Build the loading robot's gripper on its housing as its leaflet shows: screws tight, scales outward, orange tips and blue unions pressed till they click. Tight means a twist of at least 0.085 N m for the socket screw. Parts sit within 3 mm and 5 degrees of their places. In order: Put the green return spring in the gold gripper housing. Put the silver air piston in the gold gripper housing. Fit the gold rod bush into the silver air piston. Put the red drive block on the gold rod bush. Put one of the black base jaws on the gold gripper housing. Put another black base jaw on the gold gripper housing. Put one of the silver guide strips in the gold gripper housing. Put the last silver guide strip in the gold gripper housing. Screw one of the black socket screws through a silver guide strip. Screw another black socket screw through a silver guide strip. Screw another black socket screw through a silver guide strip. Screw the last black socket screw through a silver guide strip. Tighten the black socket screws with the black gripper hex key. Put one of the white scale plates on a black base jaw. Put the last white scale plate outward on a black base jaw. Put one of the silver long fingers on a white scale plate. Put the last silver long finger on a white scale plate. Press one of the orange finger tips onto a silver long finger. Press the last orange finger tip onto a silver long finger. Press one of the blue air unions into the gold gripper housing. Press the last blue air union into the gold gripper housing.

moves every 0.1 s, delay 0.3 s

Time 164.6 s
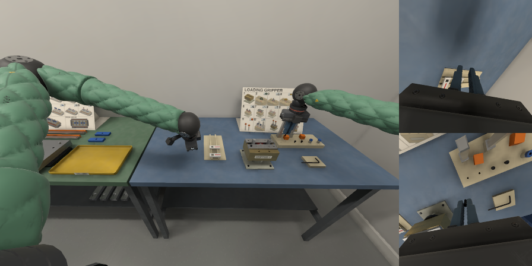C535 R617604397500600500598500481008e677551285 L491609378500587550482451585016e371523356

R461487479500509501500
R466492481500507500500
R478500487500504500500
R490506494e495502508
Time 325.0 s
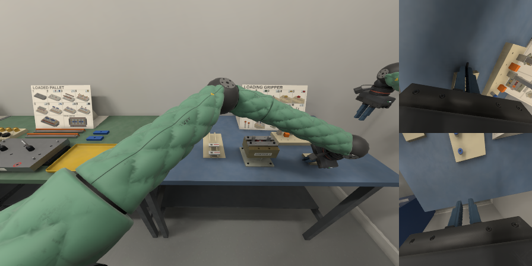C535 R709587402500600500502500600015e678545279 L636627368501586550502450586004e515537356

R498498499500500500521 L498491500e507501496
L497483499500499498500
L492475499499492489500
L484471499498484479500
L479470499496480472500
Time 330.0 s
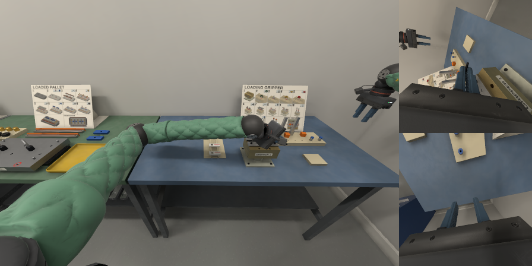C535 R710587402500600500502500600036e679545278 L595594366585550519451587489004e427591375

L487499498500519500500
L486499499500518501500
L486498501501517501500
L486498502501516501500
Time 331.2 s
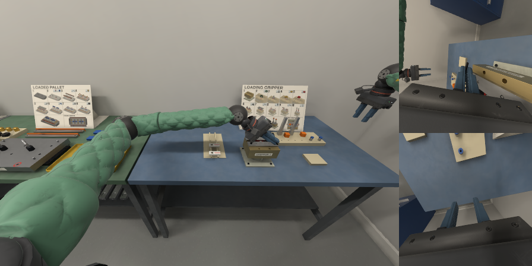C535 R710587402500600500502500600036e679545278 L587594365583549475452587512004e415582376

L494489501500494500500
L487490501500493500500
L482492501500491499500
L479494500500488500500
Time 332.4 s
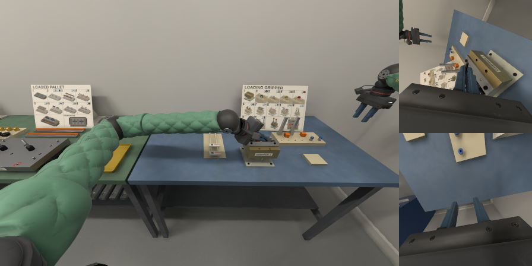C535 R710587402500600500502500600036e679545279 L572590367585550518451587488004e403580373

hold
hold
hold
hold
hold
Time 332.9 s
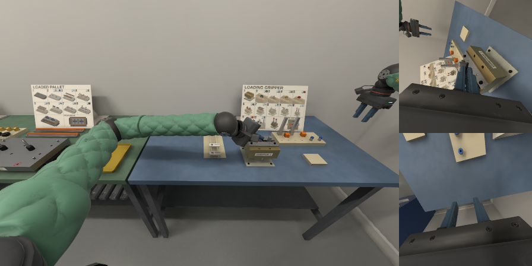C535 R710587402500600500502500600036e679545279 L569590367583550524452587485004e400582372

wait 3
L499503499
L499506498
L499506498
L499504499499500500500
L498502499
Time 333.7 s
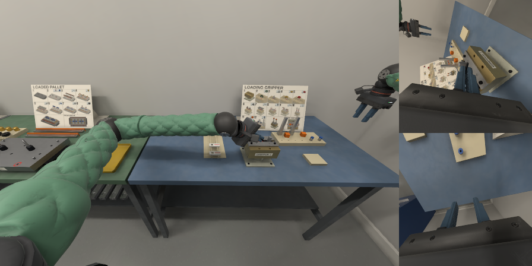C535 R710587402500600500502500600036e679545279 L569591367583550524452587485004e400582372

L497499498
L495499498500502500500
L494499498500503500500
L495500498500504500500
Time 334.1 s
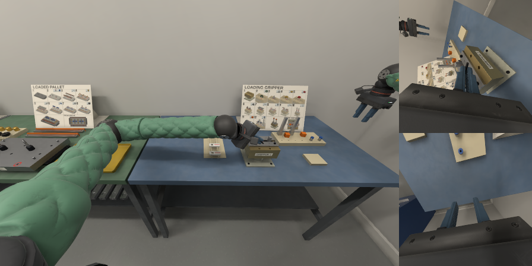C535 R710587402500600500502500600036e679545279 L569593367583550523452586484004e400584372

L497500498500504500500
L496500498500506500500
L495500498500508500500
L492499497500512500500
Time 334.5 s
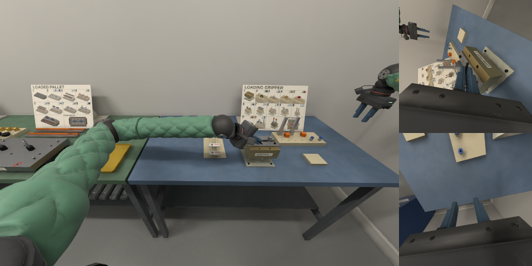C535 R710587402500600500502500600036e679545278 L568594366584550520452587487004e397582371

L488499497500517501500
L486498498500518501500
L486498500500517501500
L485498501501518500500
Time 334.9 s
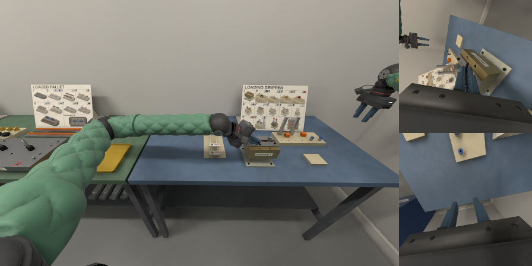C535 R710587402500600500502500600036e679545278 L566594366586550508451587494004e393577370

L486498502501517500500
L490499502501510500500
L495499501
hold
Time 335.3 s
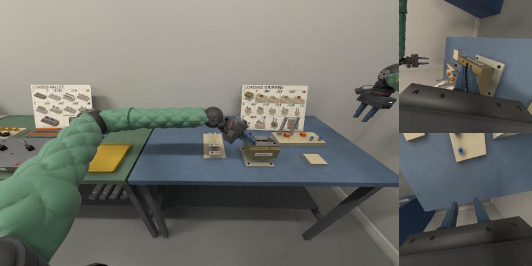C535 R710587402500600500502500600036e679545278 L561594365585550482451587507004e388571369

hold
L501498500501494501500
L504497500501489501500
L504494500501491500500
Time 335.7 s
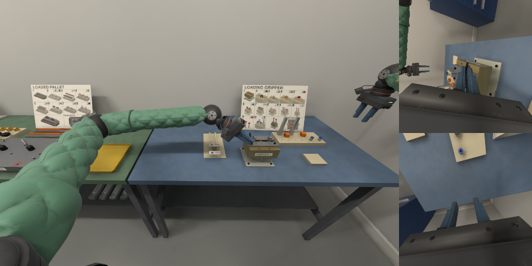C535 R710587402500600500502500600036e679545279 L559594366583549475452587512004e388575369

L502490499501494500500
L501489495500493500500
L502489490500490500500
L505492486500487500500
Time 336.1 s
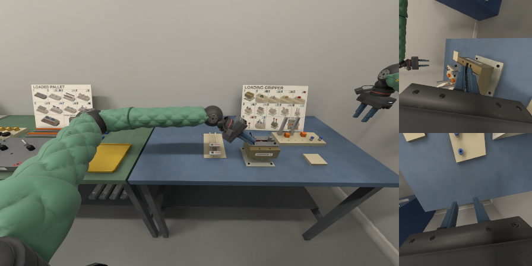C535 R710587402500600500502500600036e679545279 L561593366585550483450587508004e388569370

L508496484500485500500
L510499485500484500500e519514507
L510500487500483500500
L510500489500484500500
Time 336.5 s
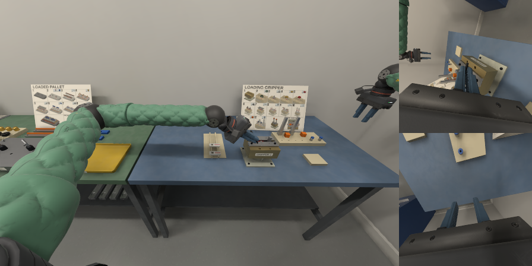C535 R710587402500600500502500600036e679545278 L562590363586550494450586501004e389564370

L509501491500487499500
L505500495501493499500
L500499498
hold
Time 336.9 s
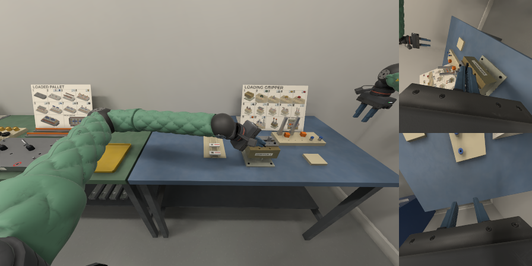C535 R710587402500600500502500600036e679545279 L567590357584551517451586487004e398572373

hold
hold
hold
hold
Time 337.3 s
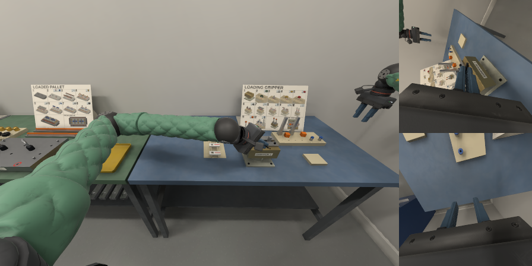C535 R710587402500600500502500600036e679545279 L569590356584550523452587485004e402575374

hold
L499502498
L500506498
L500506499
L499504499
L497502499
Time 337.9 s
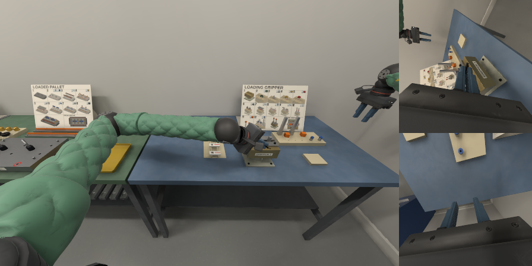C535 R710587402500600500502500600036e679545279 L569591356584550523452587485004e402576374

L496500498
L496499498499501500500
L495500498499503500500
L495500498499504500500
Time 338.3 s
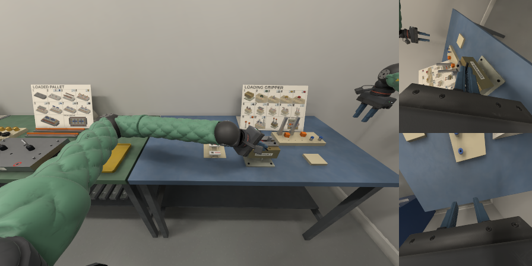C535 R710587402500600500502500600036e679545279 L569593356584550523452587485004e401578373

L496501499499505500500
L496501498499506500500
L494501498499508501500
L491501498499512501500
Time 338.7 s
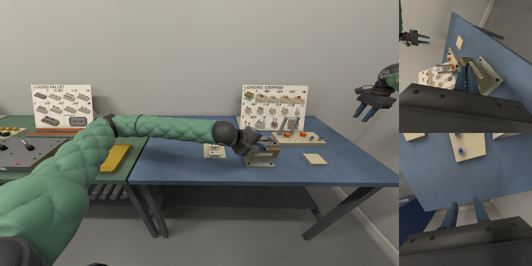C535 R710587402500600500502500600036e679545279 L568593355585550519452587487004e399576373

L488500498499516501500
L486499498499517501500
L487499500500515501500
L487499501501514501500e493494497
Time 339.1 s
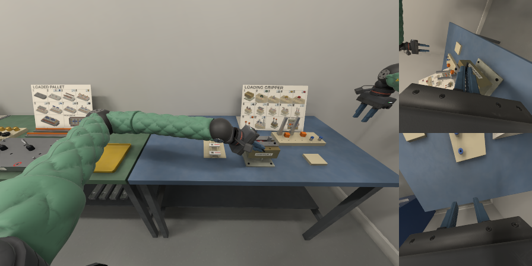C535 R710587402500600500502500600036e679545279 L566594355586550509451587493004e394570372

Re494502512 L486498502501514501500e495525497
L487498502500513500500e498530497
Le500519499
hold
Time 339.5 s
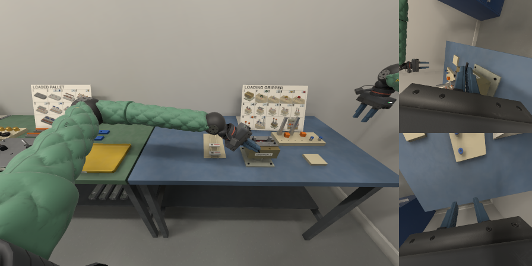C535 R710588402500600500502500600036e679546279 L561595354585550484451587507004e388560370

L499499501501499501500
hold
hold
hold
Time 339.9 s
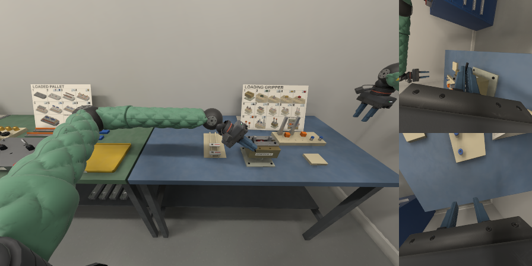C535 R710587402500600500502500600036e679545279 L559593354583549473452587512004e387566369

L502499500500493500500
L506498500500488500500
L505494500500490500500
L504491499500494500500
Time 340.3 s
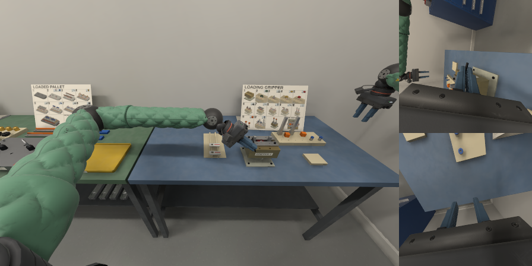C535 R710587402500600500502500600036e679545279 L559593355582550473452587513004e387566370

L510489497500495500500
L519489496500493500500
L527493496500490501500
L533496496500488500500
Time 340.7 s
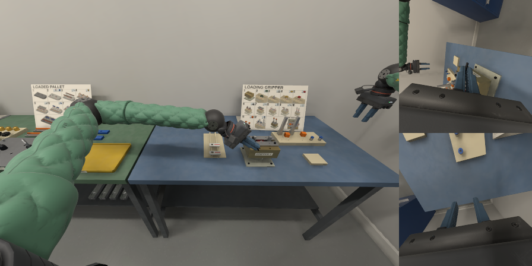C535 R710587402500600500502500600036e679545279 L561592355585550484451587506004e388558371

L537497497500487500500
L538498500501486500500
L537499501501486499500
L534500501500486499500
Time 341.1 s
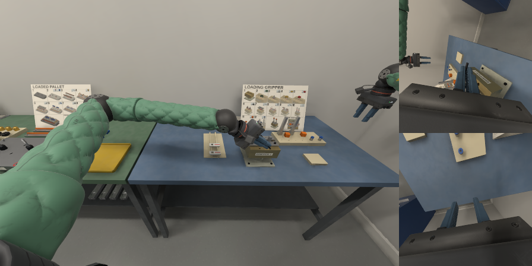C535 R710587402500600500502500600036e679545279 L573589353586550496449586499004e401558375

L529500502500488499500
L523500502501491500500
L512500501501495500500
L503499500
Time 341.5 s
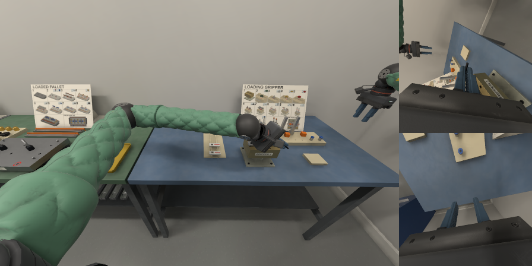C535 R710587402500600500502500600036e679545278 L590589354585550514451586488004e421569379

hold
hold
hold
hold
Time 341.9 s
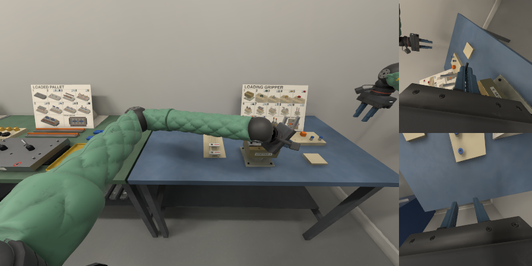C535 R709587402500600500502500600036e678545278 L596590355584550521452586485004e430572380

hold
L499499499
L499499499
hold
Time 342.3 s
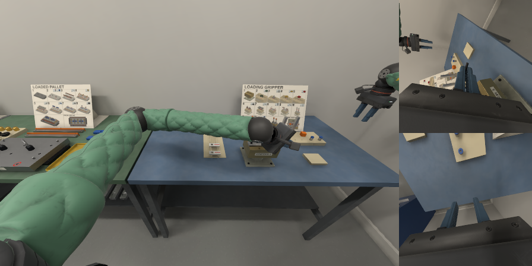C535 R710587402500600500502500600036e679545279 L596590355584550521452587485004e430572379

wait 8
L499502499
L499505499499499500500
L499505499
L499504499
L498502498
